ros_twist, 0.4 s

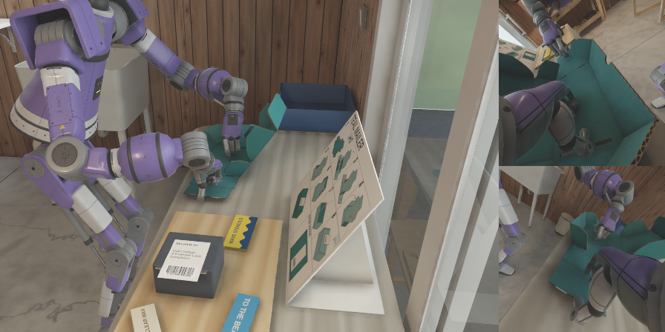R 421 -217 10, 1 6 -100, 11 99 6, 31, tips 16 14 108, 16 78 108, 6 43 74, -10 40 66. L 445 56 0, 0 10 -99, -8 99 10, 28, tips 16 -17 107, 16 -76 106, 6 -44 74, -10 -40 66. Base. Camera 650 -1244 646, -9 88 -47, 99 11 1

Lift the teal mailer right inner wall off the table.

right_twist: {linear: {x: 0.006, y: 0.060, z: 0.076}, angular: {x: 0.00, y: 0.00, z: 0.00}}
right_gripper: {position: 0.017}
right_thumb: {thumb_x: 0.001, thumb_y: 0.003, thumb_z: -0.003}
right_index: {index_x: 0.000, index_y: 0.000, index_z: 0.000}
right_middle: {middle_x: 0.000, middle_y: 0.000, middle_z: 0.000}
right_ring: {ring_x: 0.000, ring_y: 0.000, ring_z: 0.000}
left_twist: {linear: {x: 0.000, y: 0.000, z: 0.000}, angular: {x: 0.00, y: 0.00, z: 0.00}}
left_gripper: {position: 0.035}
left_thumb: {thumb_x: 0.000, thumb_y: 0.000, thumb_z: 0.000}
left_index: {index_x: 0.000, index_y: 0.000, index_z: 0.000}
left_middle: {middle_x: 0.000, middle_y: 0.000, middle_z: 0.000}
left_ring: {ring_x: 0.000, ring_y: 0.000, ring_z: 0.000}
cmd_vel: {linear: {x: 0.000, y: 0.000}, angular: {z: 0.000}}
